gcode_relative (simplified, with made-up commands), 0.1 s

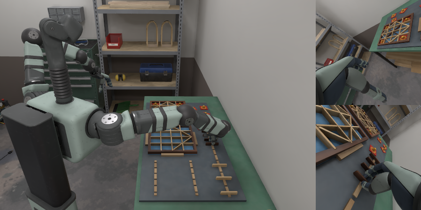R 583 -479 30, 0 0 -100, 87 50 0, 5, tips 13 32 103, 20 49 104, 5 50 104, -8 35 49. L 483 183 253, 0 0 -100, -100 0 0, 81, tips 13 10 103, 18 -89 104, 3 -89 105, -11 -90 102. Base. Camera -457 -706 834, 76 43 -48, 49 -87 1

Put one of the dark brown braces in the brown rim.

T1 G91 G1 X-0.1 Y0.0 Z5.7 A0.0 B0.0 C0.0 S3.7
